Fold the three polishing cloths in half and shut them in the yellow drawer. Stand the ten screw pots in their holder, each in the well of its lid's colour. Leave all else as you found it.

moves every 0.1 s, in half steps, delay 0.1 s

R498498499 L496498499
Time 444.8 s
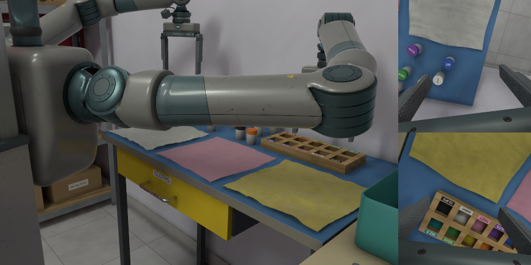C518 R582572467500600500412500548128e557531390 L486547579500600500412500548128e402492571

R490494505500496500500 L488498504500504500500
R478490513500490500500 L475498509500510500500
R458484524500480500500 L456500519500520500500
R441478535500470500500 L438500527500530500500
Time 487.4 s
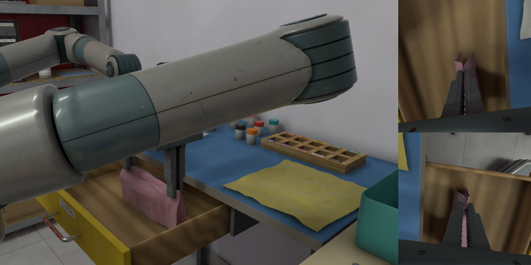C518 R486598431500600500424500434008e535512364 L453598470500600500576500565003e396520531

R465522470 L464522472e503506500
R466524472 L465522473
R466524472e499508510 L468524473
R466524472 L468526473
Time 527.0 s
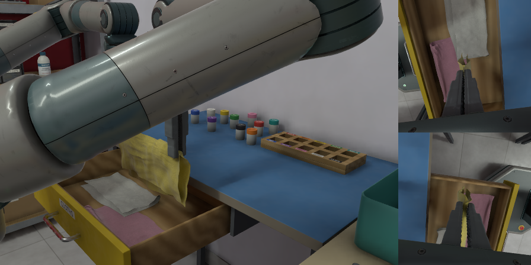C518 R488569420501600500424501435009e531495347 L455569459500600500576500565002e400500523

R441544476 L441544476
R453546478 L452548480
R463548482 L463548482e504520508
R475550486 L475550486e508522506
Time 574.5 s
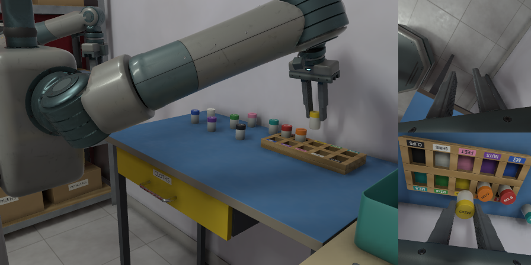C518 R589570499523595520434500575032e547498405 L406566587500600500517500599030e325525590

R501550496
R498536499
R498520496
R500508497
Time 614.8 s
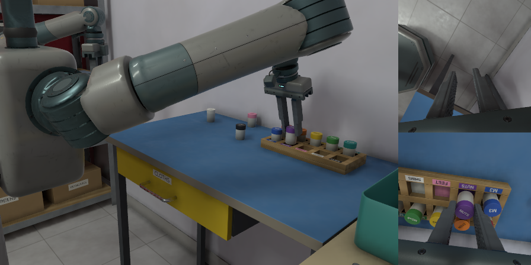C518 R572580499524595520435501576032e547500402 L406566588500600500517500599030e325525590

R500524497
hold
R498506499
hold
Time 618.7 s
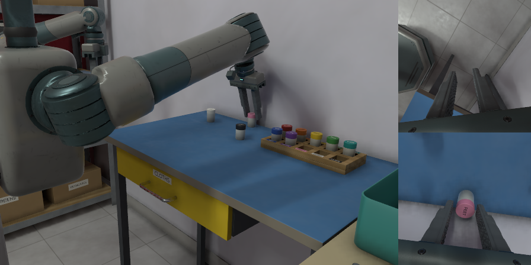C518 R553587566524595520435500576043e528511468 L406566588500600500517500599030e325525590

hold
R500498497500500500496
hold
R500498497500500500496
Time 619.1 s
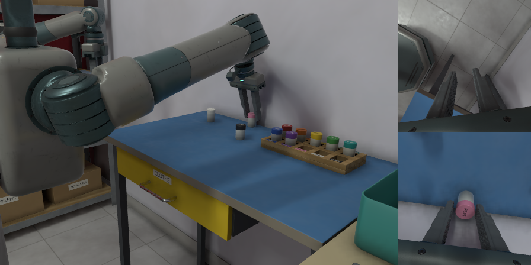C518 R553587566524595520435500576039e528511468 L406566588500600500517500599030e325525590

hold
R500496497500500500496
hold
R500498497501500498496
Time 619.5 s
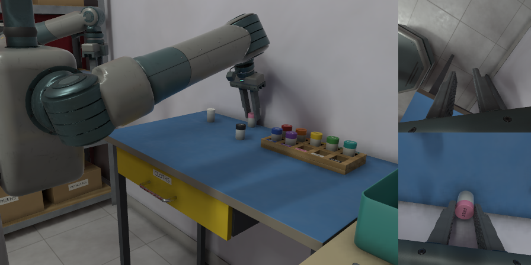C518 R553587566524595520435501576033e528511468 L406566588500600500517500599030e325525590

hold
hold
hold
R500482497
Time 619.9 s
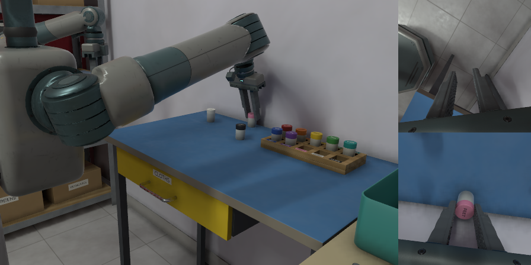C518 R553587566524595520435501576032e528510468 L406566588500600500517500599030e325525590

R500466497
R500442497
R497428497e483470504
R498418496e482466506
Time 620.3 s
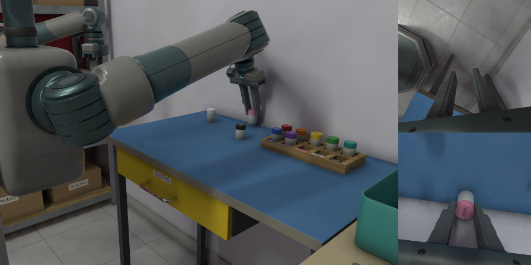C518 R553583566524595520435501576032e527509468 L406566588500600500517500599030e325525590

R502416488e486464498
R512430461e509466471
R526450430e530464437
R536472399e549468408
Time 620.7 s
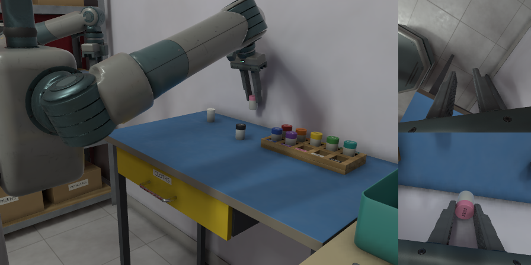C518 R554568563524595520435501576032e528500462 L405566588500600500517500599030e325525590

R540486385e553474395
R541496378e552482389
R540498379e547488390
R538498378499500502500e542492389
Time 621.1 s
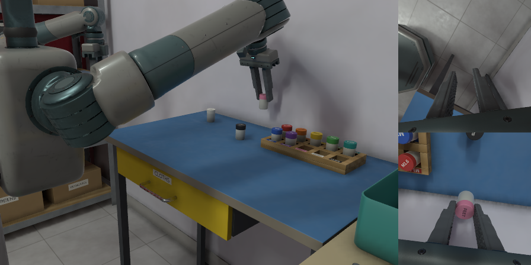C518 R560566546525595521435501576032e535496447 L406566588500600500517500599030e325525590

R540498376e538496391
R541498378e532500391
R541500378499500502500e527504391
R541500378e522506390
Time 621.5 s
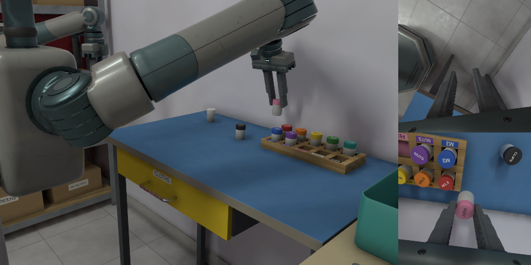C518 R568565525524595520434501576032e542494427 L406566588500600500517500599030e325525590

R541498378e517508391
R543498379e514514391
R540500382e510518396
R533516399e509524413
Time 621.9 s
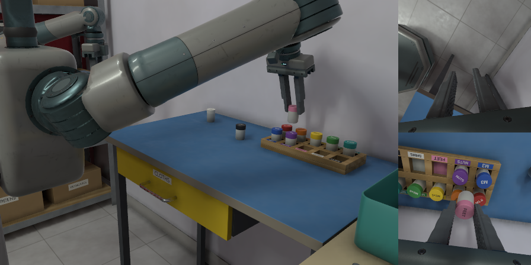C518 R575566504524595520434500575032e545495406 L406566588500600500517500599030e325525590

R525532421e508526436
R515548455e509528465
R507554480e509526489
R500548494
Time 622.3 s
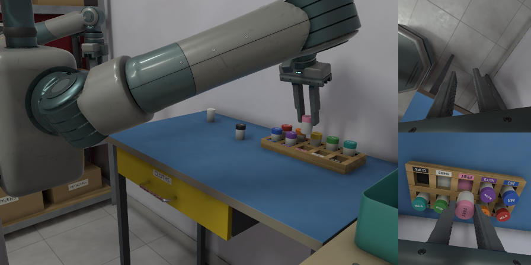C518 R580572489524595520434500575032e547500392 L406566587500600500517500599030e325525590

R500538497
hold
R498508499
R498500499
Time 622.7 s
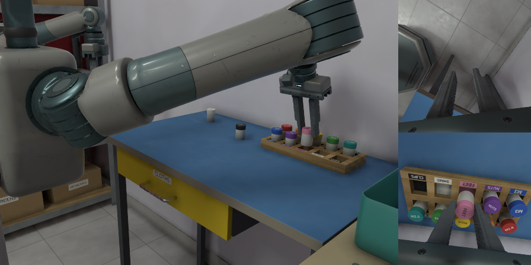C518 R580578489524595520434501576032e548502392 L406566588500600500517500599030e325525590

hold
hold
R498504499
R498512499
R498518499
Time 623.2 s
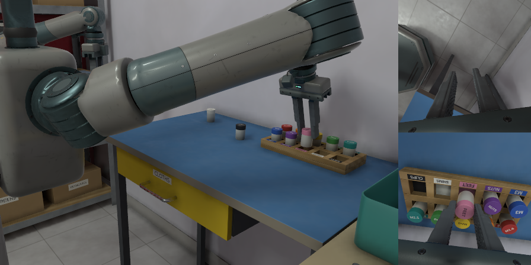C518 R580579489524595520434501576032e548503392 L406566588500600500517500599030e325525590

R500522500
R500522497
R500522497
R500514497
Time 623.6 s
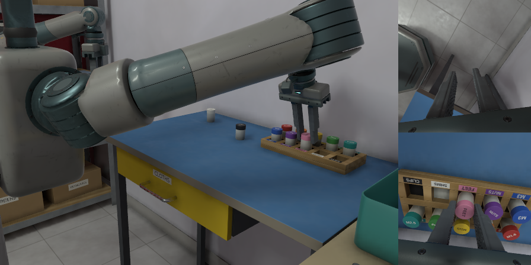C518 R580583489524595520434501576032e549505393 L406566588500600500517500599030e325525590

R498506499
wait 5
R498500499
hold
hold
R498500499500500500510
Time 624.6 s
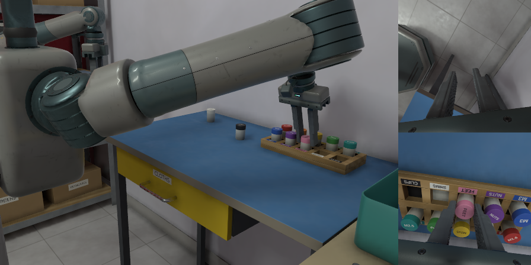C518 R580584489524595520434501576032e549505393 L406566588500600500517500599030e325525590

R498500499500500500507
hold
hold
hold
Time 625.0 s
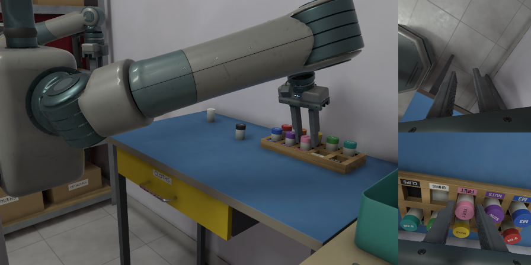C518 R580584489524595520434501576039e549505393 L406566588500600500517500599030e325525590

hold
R500486497
R498474499
R498454499e493478502
R495444503e490472505
R483442523e491468523
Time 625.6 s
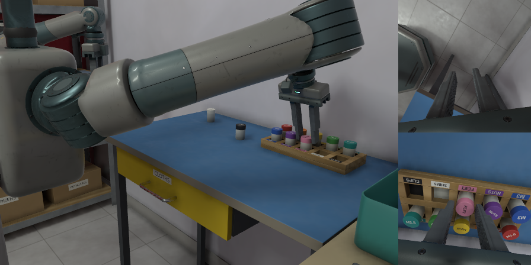C518 R580579489524595520434501575039e548502393 L406566588500600500517500599030e325525590

R467452545e491470545
R450468571e493474567
R437484586e491478584
R432494595e491482594
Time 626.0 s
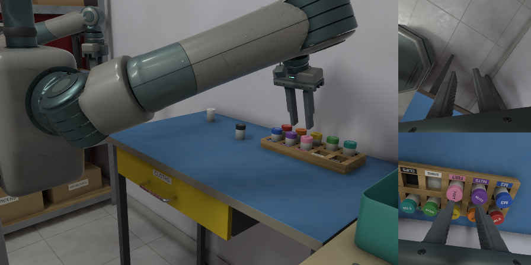C518 R576572496524595520434501576039e547498399 L406566588500600500517500599030e325525590

R430498598502500501503e487484599
R430498598e484486599
R430498595e480488601
R431498596e477492601
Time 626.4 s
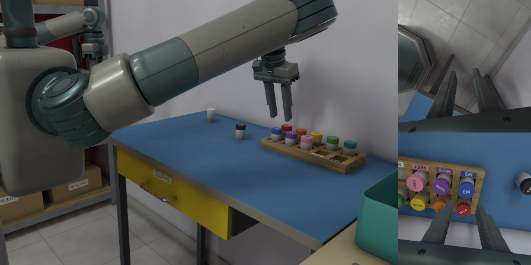C518 R562572515523595520435500576042e543494419 L406566588500600500517500599030e325525590

R431500596e473494603
R431500596
R431498596
R431498596
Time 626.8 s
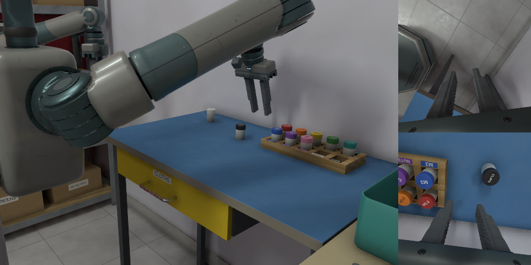C518 R552572530523595520435500576042e540493433 L406566588500600500517500599030e325525590

R430498595e454504603
R430498595e449506603
R431496596e443506601
R431498596
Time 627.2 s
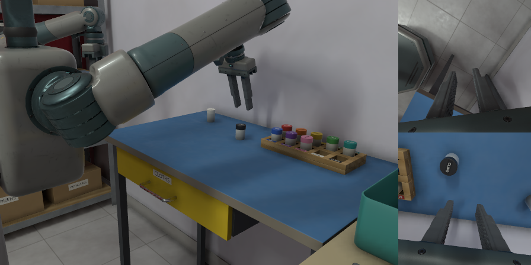C518 R540572548523595520435500576042e532493450 L406566588500600500517500599030e325525590

R432498595
R431500596
R432500595e427528598
R433508590e424532595
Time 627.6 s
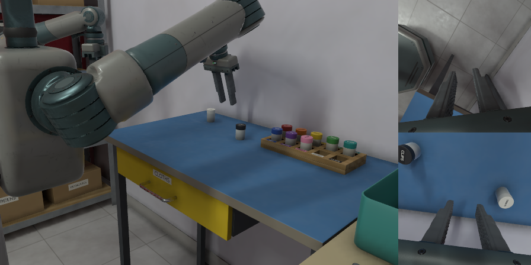C518 R526572567523595520435500576042e518497472 L406566588500600500517500599030e325525590

R440518583501500498500
R455532559
R474544533
R491552511
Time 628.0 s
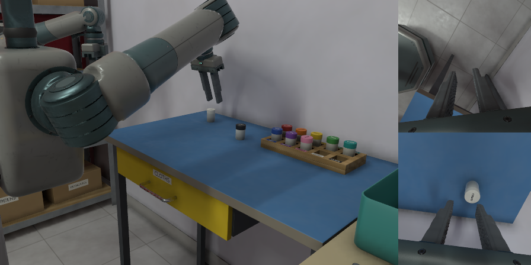C518 R517575580523595519435501576042e509502482 L405566588500600500517500599030e325525590

R499554502
R498546499
R500534497
R500518497
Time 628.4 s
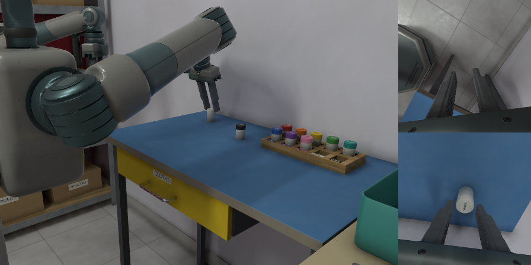C518 R516585582524595520435501576042e510508484 L406566588500600500517500599030e325525590

hold
hold
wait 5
R500498497500500500496
hold
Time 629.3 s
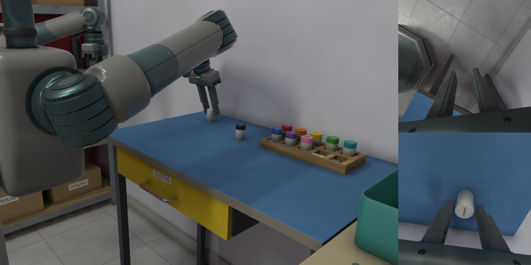C518 R516587582524595520435500576042e510509484 L406566588500600500517500599030e325525590

R498498496500500500496
hold
R500496497500500500496
hold
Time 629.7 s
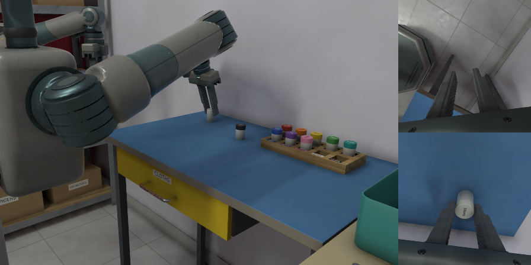C518 R516587582524595520435501576034e510509484 L406566588500600500517500599030e325525590

R500498497500500500496
hold
hold
hold
R500482497e492492503
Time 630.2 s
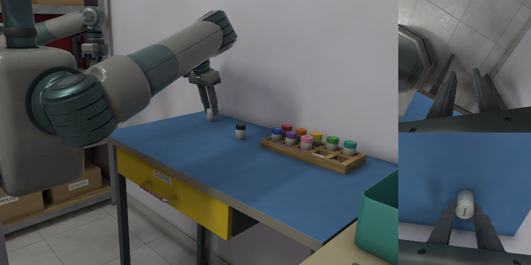C518 R516587582524595520435501576032e510509485 L406566588500600500517500599030e325525590

R500466497e489482501
R500442497
R501428496
R501416496
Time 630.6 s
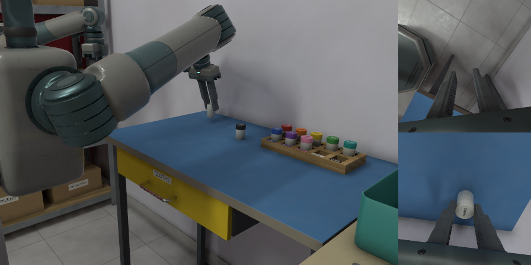C518 R516579582524595520435501576032e509504484 L406566588500600500517500599030e325525590

R506416490
R521432466
R541450440e538460446
R560472414e562464424
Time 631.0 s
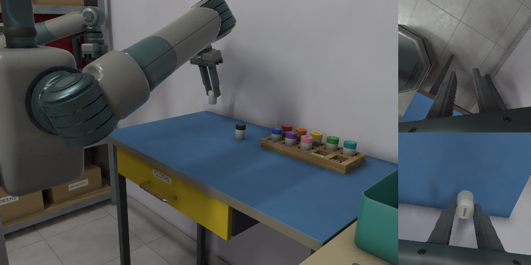C518 R519567577524595520435501576032e511498479 L405566588500600500517500599030e325525590

R569486401e572472412
R571496395e573480408
R572498393e569484407
R572498393e563488404
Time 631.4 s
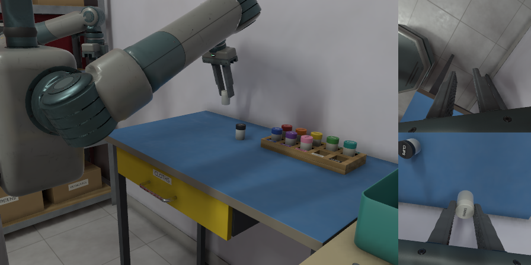C518 R531566560524595520434500576032e524492462 L406566588500600500517500599030e325525590

R574498395e559494403
R573498396e553498404
R571498395e551502404
R572498394e546502403
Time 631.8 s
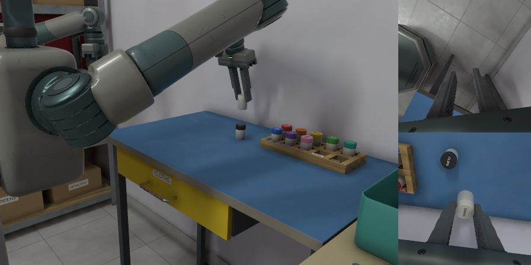C518 R542566545524595520434500575032e532491448 L406566588500600500517500599030e325525590

R572498394e542504402
R574498395e536508402
R573498396e533512402
R574498395e528514403
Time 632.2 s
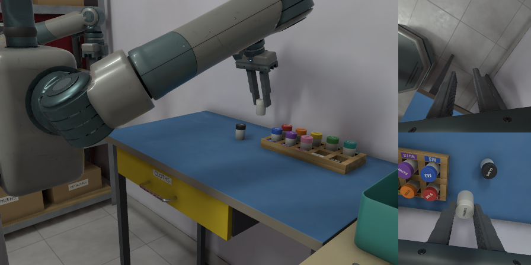C518 R557566524524595520434500576032e541492426 L406566588500600500517500599030e325525590

R574498395e525516403
R572498393e521520405
R573498396e518522408
R571498395e514522409
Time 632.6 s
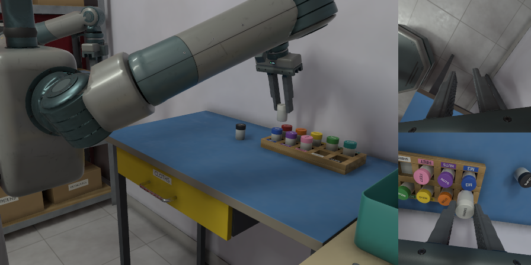C518 R568565508524595520434500576032e544494412 L406566588500600500517500599030e325525590

R573498396e510524411
R572498393e507524414
R571502398e505528420
R561514413e505530433
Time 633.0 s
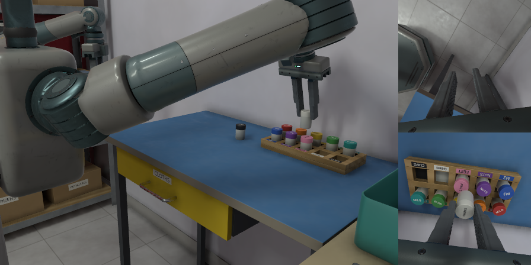C518 R581565490523595520434500575032e546498396 L406566588500600500517500599030e325525590

R546532434e505532451
R527548460e506528474
R511554481
R502548494
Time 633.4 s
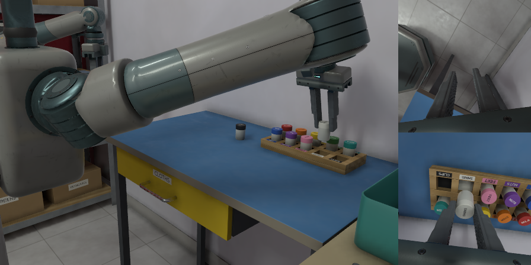C518 R589571480524595520435500576032e547503385 L406566588500600500517500599030e325525590

R498536499
R498520499
hold
hold
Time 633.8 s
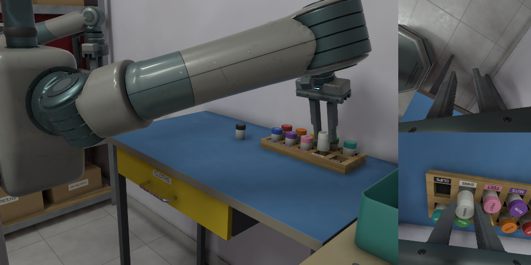C518 R589578479524595520435501576032e548506385 L406566588500600500517500599030e325525590

R498498499
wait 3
R498504499
R499512502
R500518500
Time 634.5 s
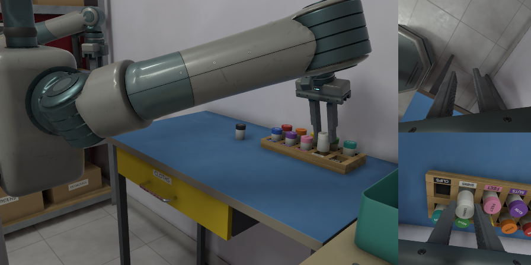C518 R589579479524595520435501576032e548506385 L406566588500600500517500599030e325525590

R500522500
R498522499
R498522499
hold
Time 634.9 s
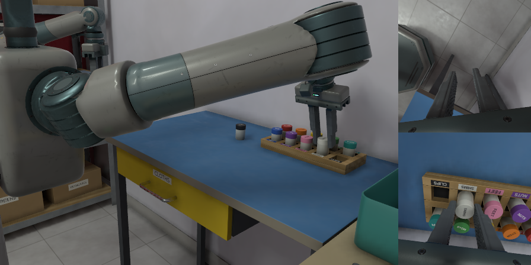C518 R589582480524595520435501576032e549508385 L406566588500600500517500599030e325525590

hold
R498500499
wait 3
R500498497500500500510
R500498497500500500508
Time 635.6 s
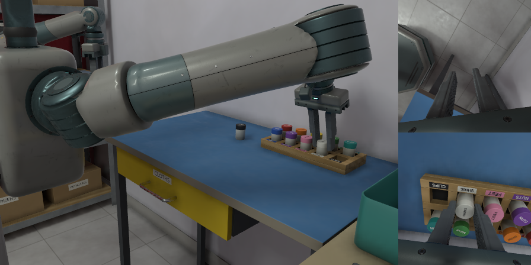C518 R589584480524595520435501576032e549509385 L406566588500600500517500599030e325525590

hold
R498498499
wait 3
R498486499
R498474499e496486502
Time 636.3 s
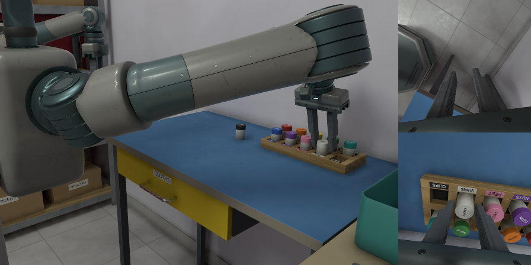C518 R589584480524595520435501576040e549509385 L406566588500600500517500599030e325525590

R498454499e493478502
R493444502e492474506
R477442520e493472518
R459452539e494470532
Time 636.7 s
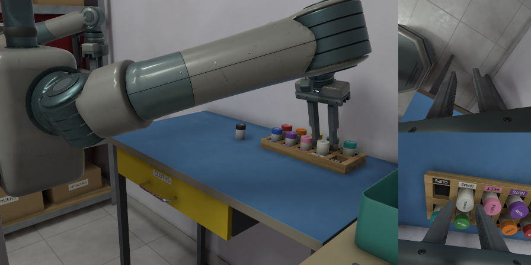C518 R588576480524595520435501576040e548504386 L406566588500600500517500599030e325525590

R435468560e497472550
R422484573e496472563
R414496579e496474573
R413500581500500500503e493474579
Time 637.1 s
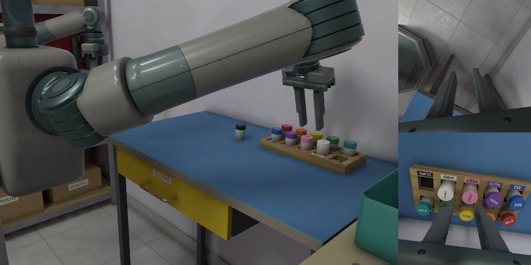C518 R579571489524595520435501576040e547500392 L406566588500600500517500599030e325525590

R412500582e492476580
R412498582e490478583
R412500582e487480586
R414500582e483482591
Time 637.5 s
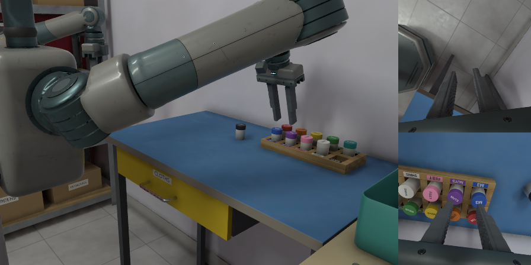C518 R562571505524595519435501576043e545495410 L406566588500600500517500599030e325525590

R414500582e480484591
R413500581e476486593
R415508578e476490590
R423518571e477498586
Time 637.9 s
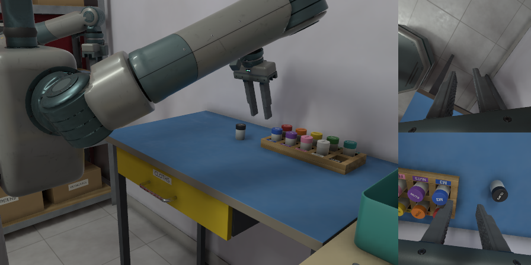C518 R549572518524595519435501576043e542492422 L406566588500600500517500599030e325525590

R444532550e487510565
R468544528e496520541
R488554508e505526522
R497554500e508528515
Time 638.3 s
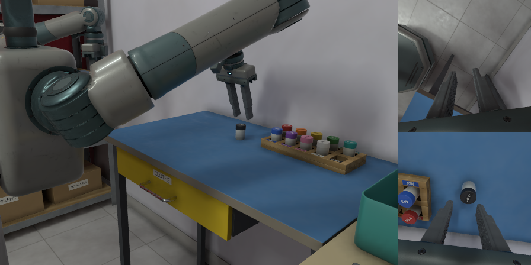C518 R538578529524595519435501576043e539493435 L405566588500600500517500599030e325525590

R500546497e509526511
R498536499e508522509
R500520497e503512505
hold
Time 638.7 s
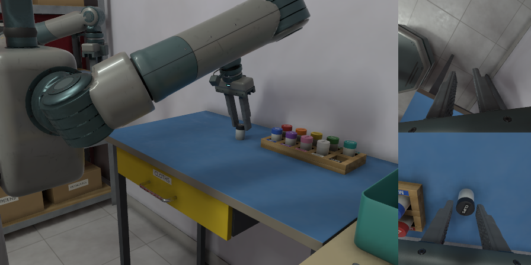C518 R538586529524595520435501576043e540497436 L406566588500600500517500599030e325525590

R500500497
hold
hold
R500498497500500500496
hold
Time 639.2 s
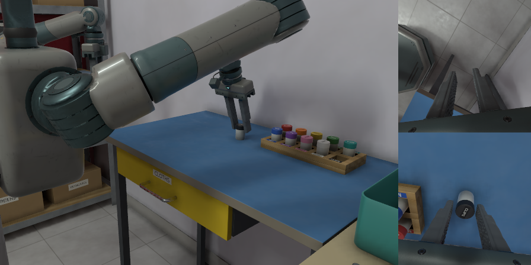C518 R538587529524595520435501576043e540497436 L406566588500600500517500599030e325525590

R500498497502500501496
hold
R500498497500500500496
hold
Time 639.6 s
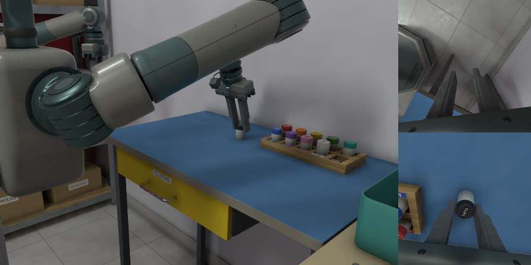C518 R538587529523595520435500576035e540497436 L406566588500600500517500599030e325525590

R498498499500500500496
hold
hold
hold
R500486497
